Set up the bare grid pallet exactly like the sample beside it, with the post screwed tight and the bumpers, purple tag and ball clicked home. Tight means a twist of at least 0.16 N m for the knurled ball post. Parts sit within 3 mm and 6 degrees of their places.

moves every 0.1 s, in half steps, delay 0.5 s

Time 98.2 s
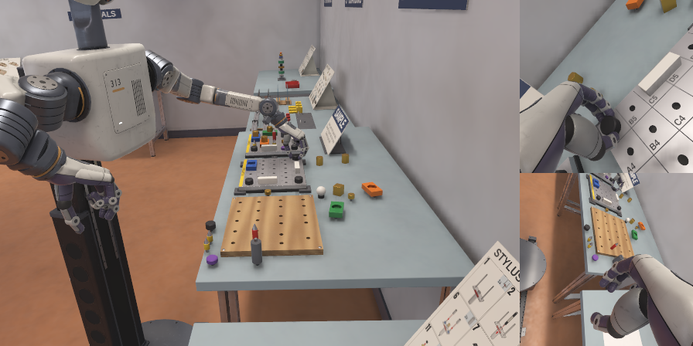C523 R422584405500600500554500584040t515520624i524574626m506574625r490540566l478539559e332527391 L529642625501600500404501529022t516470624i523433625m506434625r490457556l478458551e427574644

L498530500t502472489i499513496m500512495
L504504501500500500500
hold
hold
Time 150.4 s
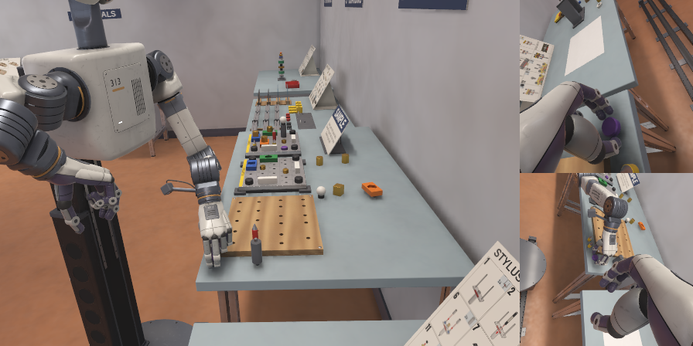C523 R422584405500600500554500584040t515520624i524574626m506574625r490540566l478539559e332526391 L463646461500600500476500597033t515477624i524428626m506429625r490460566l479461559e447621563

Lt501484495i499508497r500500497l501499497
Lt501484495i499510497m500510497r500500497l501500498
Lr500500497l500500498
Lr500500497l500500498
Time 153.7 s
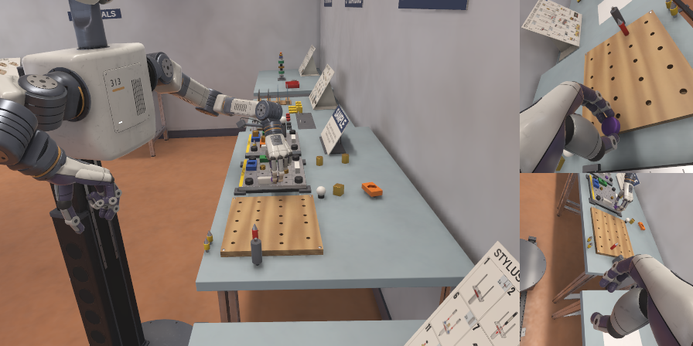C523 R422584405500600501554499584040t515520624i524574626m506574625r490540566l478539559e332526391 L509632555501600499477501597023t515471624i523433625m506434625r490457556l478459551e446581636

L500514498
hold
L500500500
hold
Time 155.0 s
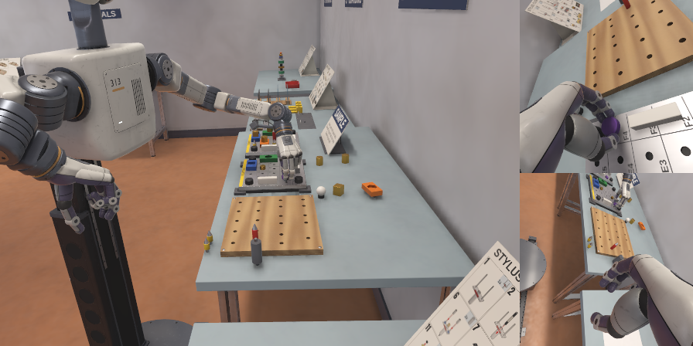C523 R422584405500600500554500584040t515520624i524574626m506574625r490540566l478539559e332526391 L516639571500600498477502597023t515471624i523434625m506434625r490457556l478459551e445581636

hold
hold
L500502500t501490498i499505499m500505498
Lt500499500i500501500m500501500
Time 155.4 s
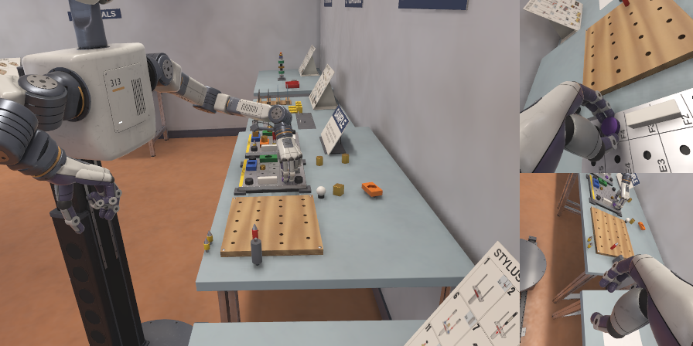C523 R422584405500600500554500584040t515520624i524574626m506574625r490540566l478539559e332526391 L516642571499600498477502597023t515471624i523434625m506434625r490457556l478459551e444583635

Lt500502500i500498500m500498500
Lt500504500i500496500m500496500
Lt500504500i500496500m500496500
Li500498500
Lt500503500
Lt500503500
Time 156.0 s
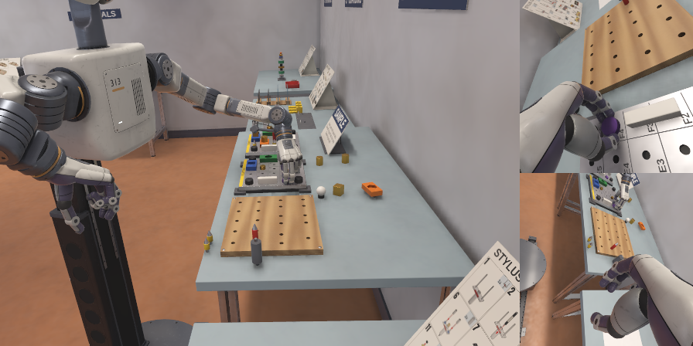C523 R422584405500600501554500584040t515520624i524574626m506574625r490540566l478539559e332526391 L516642571500600498477502597025t515472624i524433625m506433625r490457556l478459551e444583635

L500494500t500503500
L500482500
L500476500t501498501i500504500m500505500r500503510l501502508
hold
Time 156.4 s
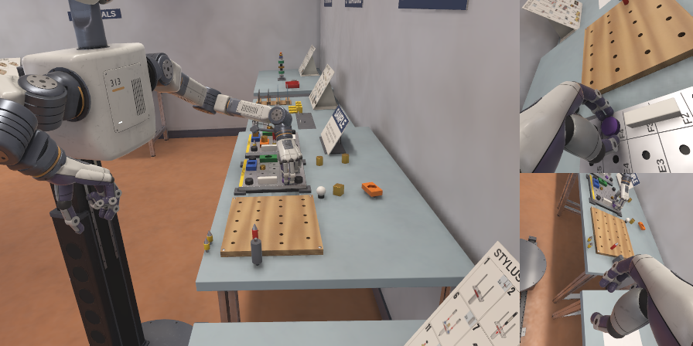C523 R422584405500600501554500584040t515520624i524574626m506574625r490540566l478539559e332526391 L516642571500600498477502597031t514475623i524429625m506428625r490457556l478459551e444583635

L500496500t500497501i500504500m500505500
Lt500496500i500504500m500505500l500500502
Lt500495500i500504500m500505500
Lt500495500i500505500m500505500
Lt500496500i500505500m500505500
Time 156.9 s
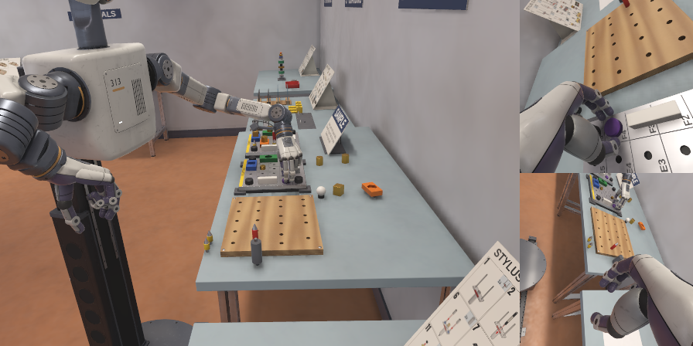C523 R422584405500600500554500584040t515520624i524574626m506574625r490540566l478539559e332526391 L516639571500600498477502597030t515476624i524431625m506431625r490460562l479460556e445581636

Lt500495500i500505500m500500499
Lt500495500i500505500m500500499
Lt500495500i500504500
Lt500497499i500501500m500502500
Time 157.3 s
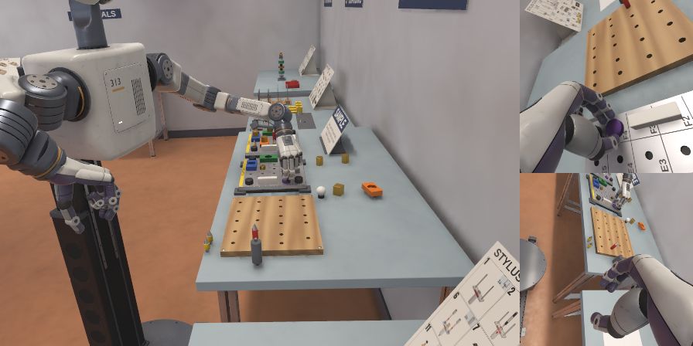C523 R422584405500600500554500584040t515520624i524574626m506574625r490540566l478539559e332526391 L516639571500600498477502597019t515471624i524436625m506437625r490460566l479461559e445581636

Lt500495498i499503499m500504499r500500498l500500499
Ll500500498
Lr500500497l500500497
Lr500499498
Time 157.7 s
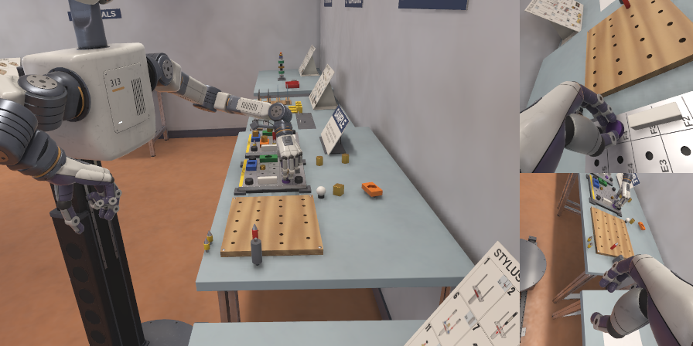C523 R422584405500600500554500584040t515520624i524574626m506574625r490540566l478539559e332526391 L516639571500600498477502597010t515465625i524442626m506438625r490460566l479461559e445581636

Lr500499498
hold
hold
hold
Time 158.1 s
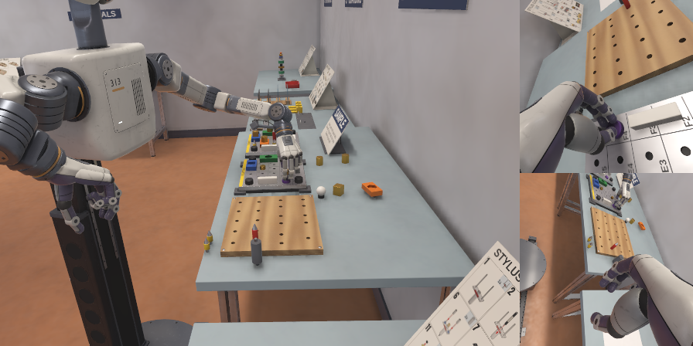C523 R422584405500600501554500584040t515520624i524574626m506574625r490540566l478539559e332526391 L516639570500600498477502597003t515460623i523443626m506442624r490460563l478461557e445581636

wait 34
L502500500
L502504500
L502508500
L500512500t500497499i500502499m500502500r500500499l500499499
L500516500t501496499i500502499
L500520500t501495498i500503499m500503499r500499498l501499499
L498524502t501494498l501500499
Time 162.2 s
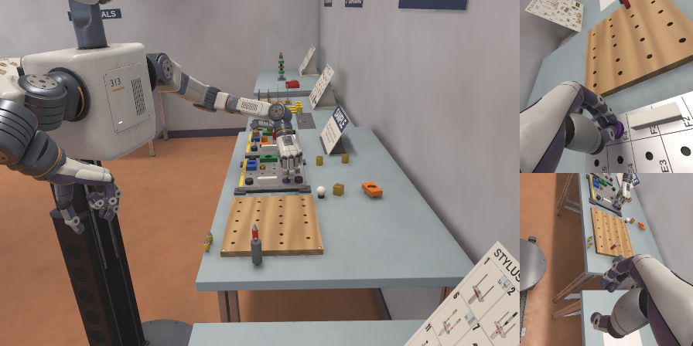C523 R422584405500600501554500584040t515520624i524574626m506574625r490540566l478539559e332526391 L517639571500600498477502597002t515460623i523444625m506442624r490459562l478461556e445582636

L498528502t501493498i499503499m500502499l500500499
L499532504i499502499m500502499r500500498l500500499
L502502502500500500500t501493497i499503499l500499498
Lt501492497i499504499m500502499r500499498
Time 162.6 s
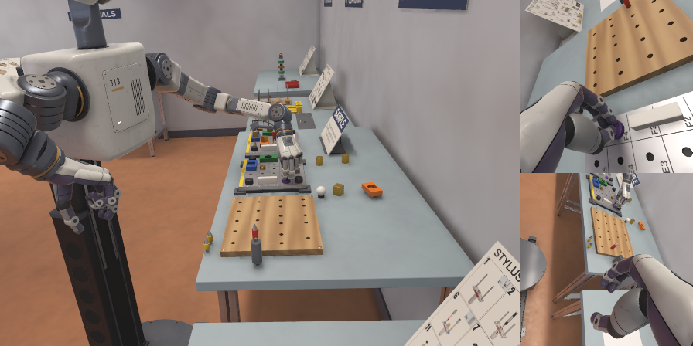C523 R422584405500600501554499584040t515520624i524574626m506574625r490540566l478539559e332526391 L517640570500600498477502597000t516459622i523446624m506444624r490459561l478460555e445582635

Lt501492497m499503499
Lt501491497i499505498l500500499
Lt502490496i499506498m500504499r500499499
Lt502490496
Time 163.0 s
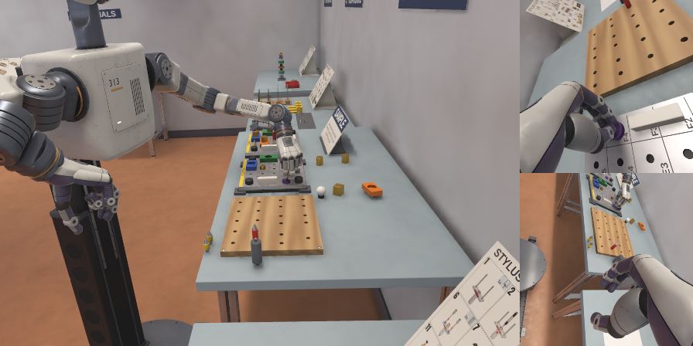C523 R421584404500600501554499584040t515520624i524574626m506574625r490540566l478539559e332526391 L517640570501600497477503597000t515456622i523447623m506446623r490458559l478460554e445583635

L502496500t502491496i499505498m500503498
L500476500t501501500i500498500m500496500r499501502l501500502
L492458489500498500500t500515502i501488501m500487502r500502506l501502505
L473454462500494500500t499521503i501486502m500485503r500502508l500501504
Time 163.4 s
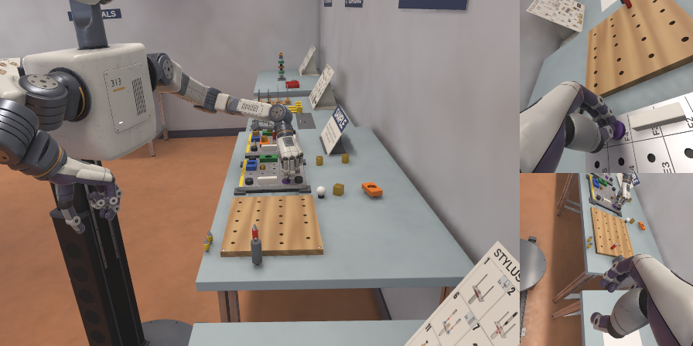C523 R422584405500600500554500584040t515520624i524574626m506574625r490540566l478539559e332526391 L517640570500600497477503597000t515455621i522447624m505447623r490458558l478459552e445582635

L454464435500488502500i501487501m500489502
L440474416500484502500t500509501i500494500r500501503l500500502
L434484406500484500500m500498500
L432490405500484500500l500500502
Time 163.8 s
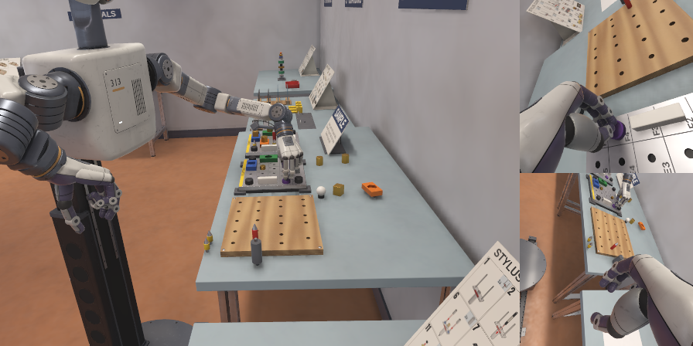C523 R422584405500600500554500584040t515520624i524574626m506574625r490540566l478539559e332526391 L517637570500600497477503597000t515456621i523445624m506445623r490458558l479459553e445580637

L432492405500482500500
L429494403500482502500
L430498405500482502500e499582439
L431498403500482500500l501501501e496590423
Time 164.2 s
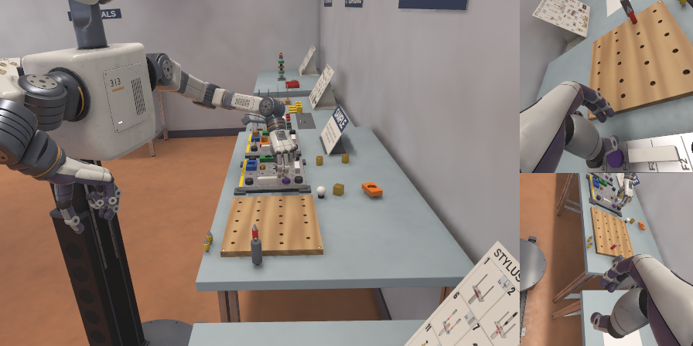C523 R422584405500600500554500584040t515520624i524574626m506574625r490540566l478539559e332526391 L507630556500600498468502595029t515475624i524431625m506431625r490460566l478460557e444580637

L434498404502484500500e496590411
L431500403502484500500
L431502403502482500500
L432502405500482500500
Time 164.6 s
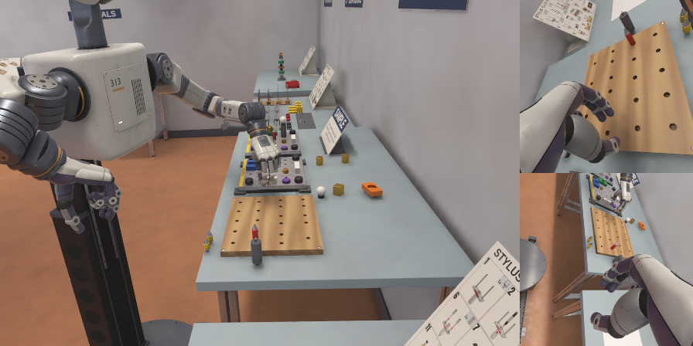C523 R422584405500600500554500584040t515520624i524574626m506574625r490540566l478539559e332526391 L494629536500600498457501590030t515476624i524431625m506431625r490460566l478460559e445592629

L432504405500482500500
L432508405502484500500
L434510408502484500500
L443516421500486500500
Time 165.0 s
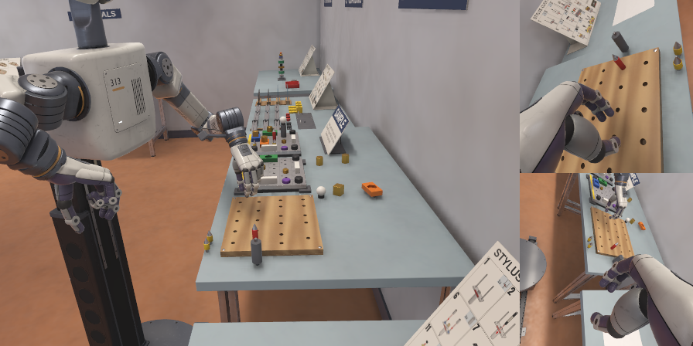C523 R422584405500600500554500584040t515520624i524574626m506574625r490540566l478539559e332526391 L480629517500600499447501585031t515476624i524431625m506431625r490460566l479461560e444610609

L454520439500490500500
L473526464500494500500
L489524486
L498516498
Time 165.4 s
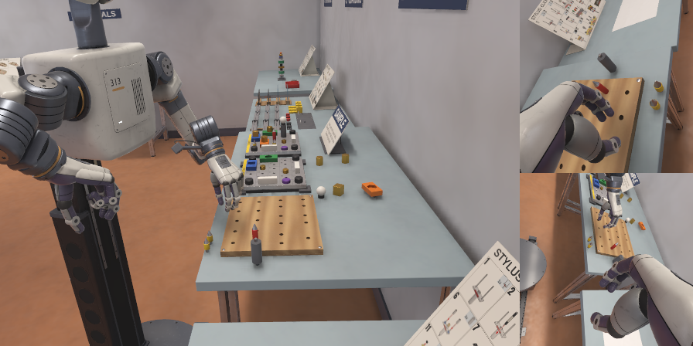C523 R422584405500600500554500584040t515520624i524574626m506574625r490540566l478539559e332526391 L466630497500600500436500577031t515476624i524431625m506431625r490460566l479461560e438622585

L500506500
hold
hold
L500524500
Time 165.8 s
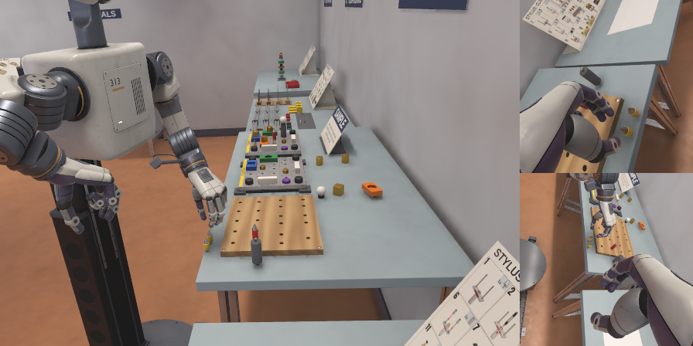C523 R422584405500600500554500584040t515520624i524574626m506574625r490540566l478539559e332526391 L459634486500600500431500573031t515476624i524431625m506431625r490460566l479461560e433625577

L502546502t500496500i500504500m500504500
L502554502502498500500t500496499i500501500m500502499
L502540500t500497500i500503500m500503500
L500524500t500497500i500501500m500501500
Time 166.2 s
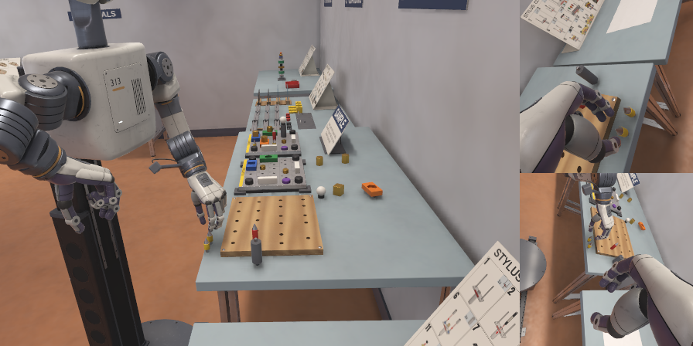C523 R422584405500600500554500584040t515520624i524574626m506574625r490540566l478539559e332526391 L458635486500600500431500573031t515476624i524431625m506431625r490460566l479461560e433625577

L500508500t500499500i500502500
L500500500t500497500i500502500m500502500
Lt500497500i500504500m500504500
Lt500497500i500504500m500505500
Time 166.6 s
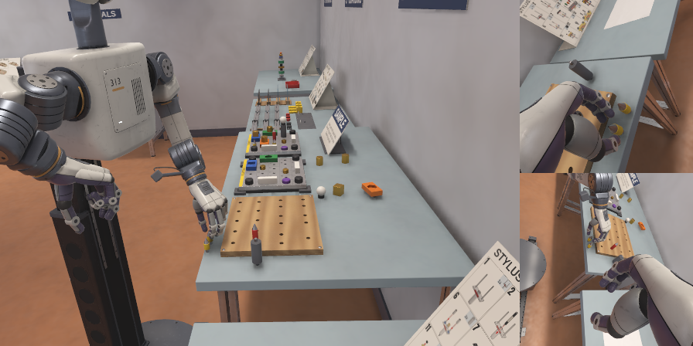C523 R422584405500600500554500584040t515520624i524574626m506574625r490540566l478539559e332526391 L459644486500600501431499572025t515473624i524433625m506433625r490460566l479461560e430625580

Lt500497500i500504500m500505500
Lt500497500i500504500m500505500
Lt500497500i500505500m500505500
Lt500501500i500505500m500505500
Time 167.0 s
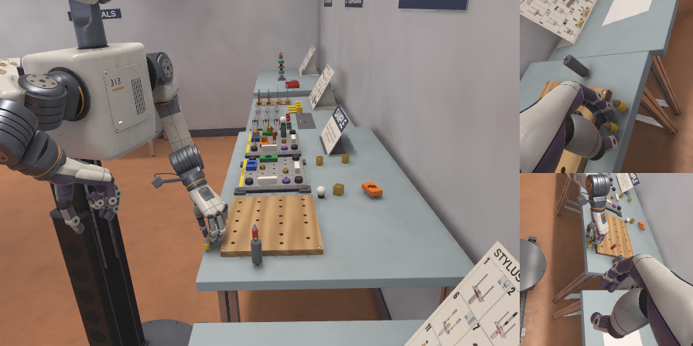C523 R422584405500600500554500584040t515520624i524574626m506574625r490540566l478539559e332526391 L459646486500600501431500572019t515469624i524436625m506436625r490460566l479461560e430625581

Lt500499500i500501500m500501500
Lt500493498i499501499m500501499r500500499l500500499
Lt501487496i499502498m500502498r500500497l500500497
Lt501488496i499504498m500504497l501500497
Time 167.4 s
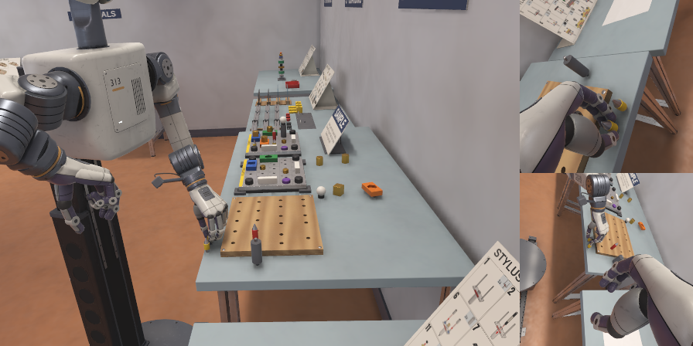C523 R422584405500600500554500584040t515520624i524574626m506574625r490540566l478539559e332526391 L459645486500600500431500572011t515467624i524441626m506442625r490460566l479461560e430625581

Li499506498m500505497r500500497
Lr500500497l501499497
hold
Lr500500497l500500498
